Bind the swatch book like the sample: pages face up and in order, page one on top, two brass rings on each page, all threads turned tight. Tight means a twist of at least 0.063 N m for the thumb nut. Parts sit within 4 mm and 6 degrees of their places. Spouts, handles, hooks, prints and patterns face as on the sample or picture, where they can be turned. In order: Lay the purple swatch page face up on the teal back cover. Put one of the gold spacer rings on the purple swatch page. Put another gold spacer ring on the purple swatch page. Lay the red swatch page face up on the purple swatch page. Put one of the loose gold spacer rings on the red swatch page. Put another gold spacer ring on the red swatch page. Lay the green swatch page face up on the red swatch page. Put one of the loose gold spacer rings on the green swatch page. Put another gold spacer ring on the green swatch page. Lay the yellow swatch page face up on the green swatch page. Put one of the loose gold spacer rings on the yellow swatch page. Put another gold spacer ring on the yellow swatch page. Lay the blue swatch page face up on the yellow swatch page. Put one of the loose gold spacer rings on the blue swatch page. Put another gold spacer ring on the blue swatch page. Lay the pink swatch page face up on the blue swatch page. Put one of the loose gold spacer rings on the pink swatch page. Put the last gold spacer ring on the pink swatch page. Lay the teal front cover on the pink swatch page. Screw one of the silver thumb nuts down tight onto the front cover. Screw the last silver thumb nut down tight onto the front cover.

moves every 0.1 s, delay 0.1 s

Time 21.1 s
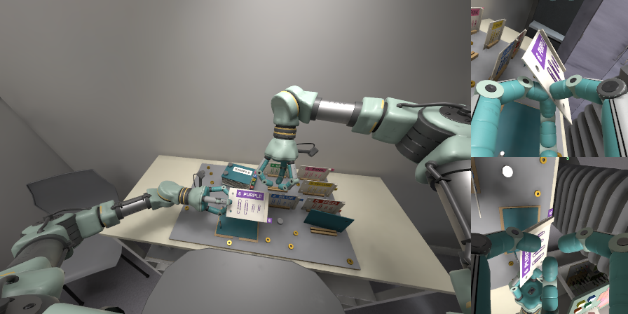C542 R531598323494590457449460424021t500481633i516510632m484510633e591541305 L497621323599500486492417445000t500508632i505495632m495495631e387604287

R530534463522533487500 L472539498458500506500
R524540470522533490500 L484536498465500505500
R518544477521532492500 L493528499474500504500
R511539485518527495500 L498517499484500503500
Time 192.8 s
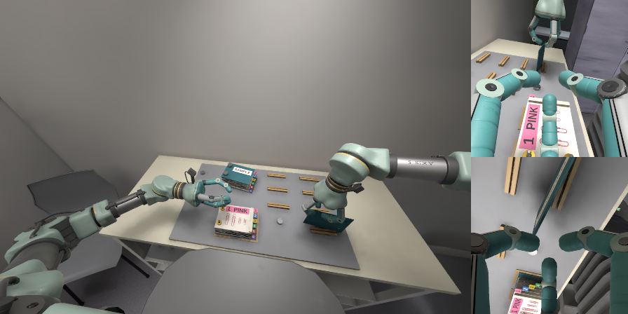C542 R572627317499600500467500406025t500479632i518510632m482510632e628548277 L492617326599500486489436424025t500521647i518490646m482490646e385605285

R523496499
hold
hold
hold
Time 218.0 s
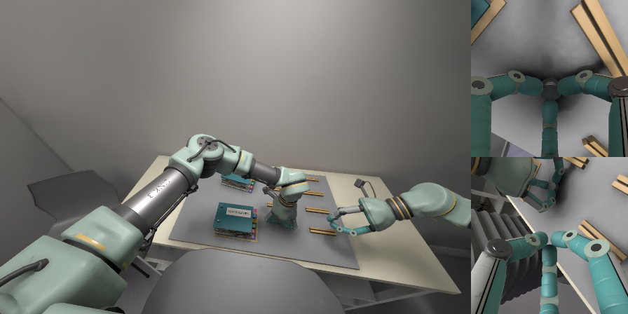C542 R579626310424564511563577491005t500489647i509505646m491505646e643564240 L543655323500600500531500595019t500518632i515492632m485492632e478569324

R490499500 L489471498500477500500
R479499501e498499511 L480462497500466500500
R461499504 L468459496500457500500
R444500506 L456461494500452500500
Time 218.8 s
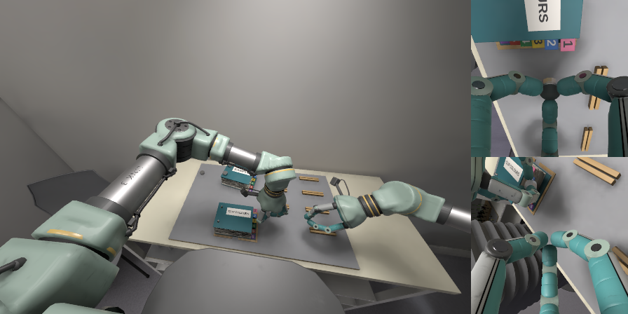C542 R562627312424564511564577491005t500489647i509505646m491505646e640565251 L529639321500600501467500594019t500518632i515492632m485492632e459560329

R422500509 L430485491499451500500
R422501509 L429485491499452500500
R424505509 L430486490500453500500
R428510508 L434486490500455500500
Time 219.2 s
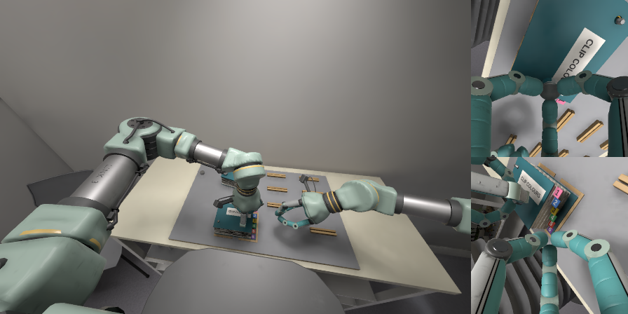C542 R535628316424564510564577491005t500489647i509505646m491505646e632566269 L505633318501600500420500560019t500518632i515492632m485492632e437560329

R443515506 L446489492500463501500
R459517503e469508534 L460491494500472501500t500497498m504501498
R477513501 L476495496500484501500
hold
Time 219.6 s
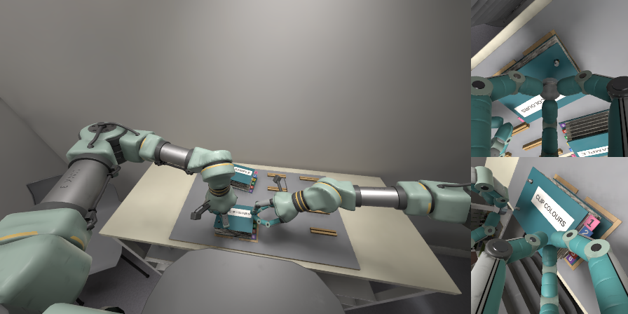C542 R518631318424564510564577491005t500489647i509505646m491505646e621567285 L489629316501600500403500524019t500518632i515492632m485492632e419561325

R497502499
Lt500497498i495502497m505502498
hold
hold
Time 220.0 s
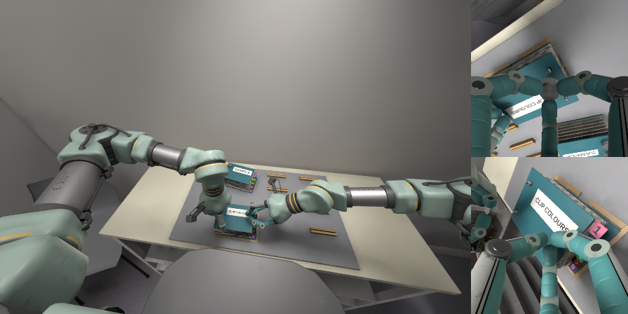C542 R514634319424564511563577491005t500489647i509505646m491505646e618568288 L484629316500600501401500514018t500517632i515492632m485491632e416561324

Lm505502497
hold
hold
R500499498 L501499499
hold
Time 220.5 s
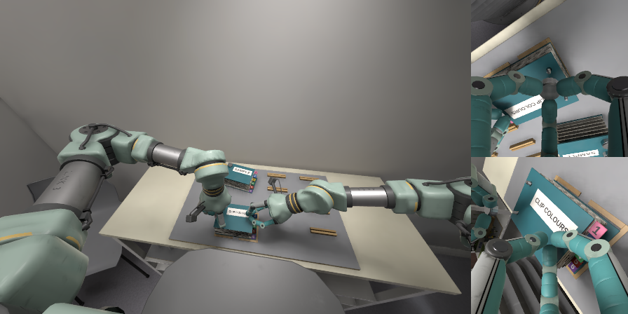C542 R514634319424564511563577491005t500489647i509505646m491505646e618568287 L485629316500600500401500514018t500517632i515492632m485491633e416561324

hold
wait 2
L500500499t500495497i492503495m508503495
L500502499i491504495m509503494
L500504499
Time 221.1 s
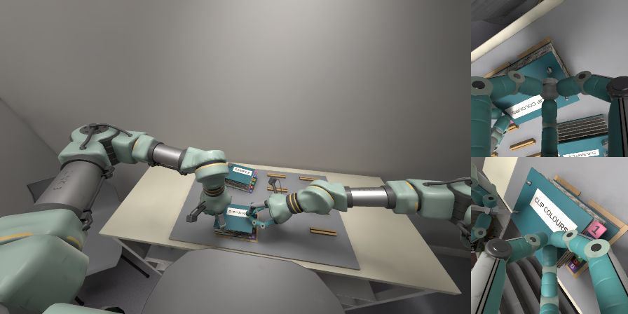C542 R514634319424564511563577491005t500489647i509505646m491505646e618568287 L485629316500600500401500514018t500517632i515492632m485491633e416561324

L500506499t500495497
L499507499i490504494m509504494
L499507499
L499507499
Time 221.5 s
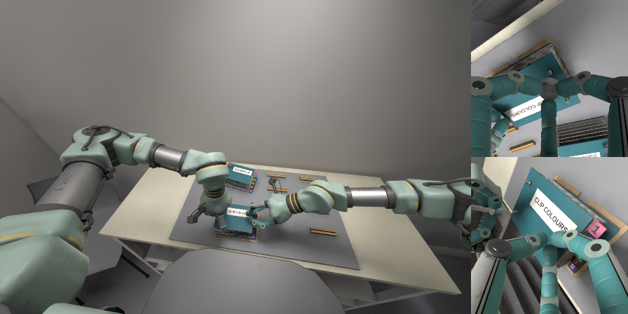C542 R514634319424564511563577491005t500489647i509505646m491505646e618568287 L485631316500600500401500514018t500516631i515492633m486491632e416562324

L499507499
L500507498
L500507498
L500507499
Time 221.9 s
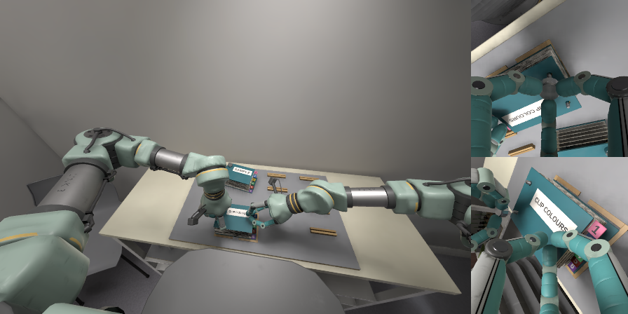C542 R514634319424564511563577491005t500489647i509505646m491505646e618568287 L485634316500600500401500514018t500516631i515492633m485491632e416564324

L500506499
L500506499
L500506499
L500507499
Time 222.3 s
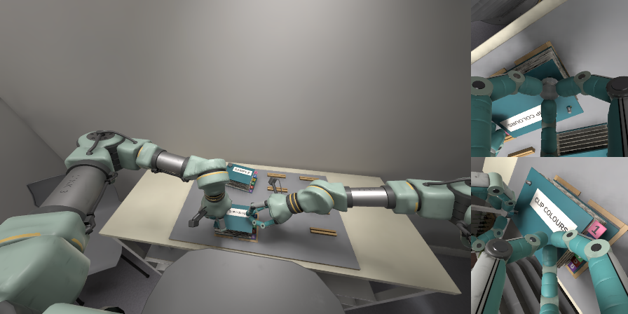C542 R514634319424564511563577491005t500489647i509505646m491505646e618568287 L485636315500600500401500514018t500516631i515492633m485491632e416566324

L499507499
L499506499
L499504499
L500499499i490503495
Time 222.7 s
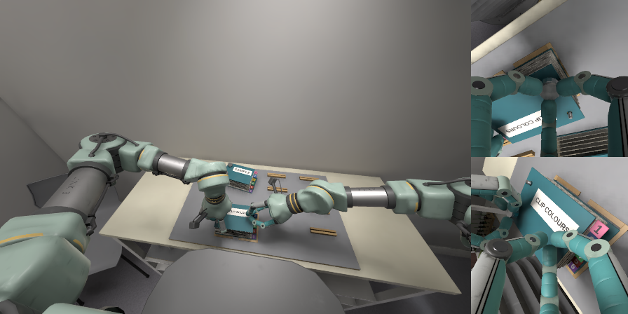C542 R514634319424564511563577491005t500489647i509505646m491505646e618568287 L485638316500600500401500514018t500517632i515492632m486491632e416567324

hold
hold
hold
hold
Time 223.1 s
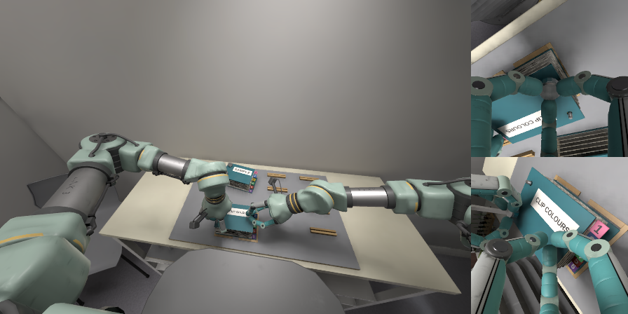C542 R514634319424564511563577491005t500489647i509505646m491505646e618568287 L485638316500600500401500514018t500517632i515492632m485491632e417567324

hold
L499499499
R499500498
hold
R499501498
R499501499
hold
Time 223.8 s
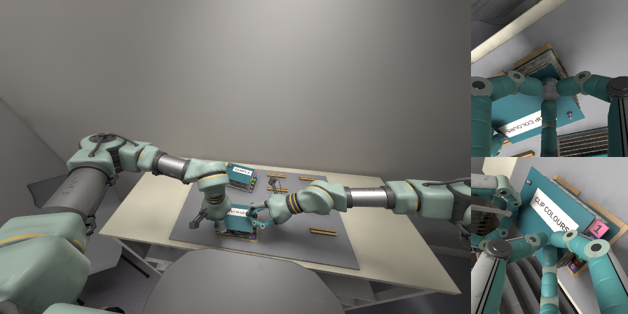C542 R514635319424564511563577491005t500489647i509505646m491505646e618569287 L485638316500600500401500514018t500517632i515491632m485491632e416567324

R499500499
R499500498
R499500498
R499501498
hold
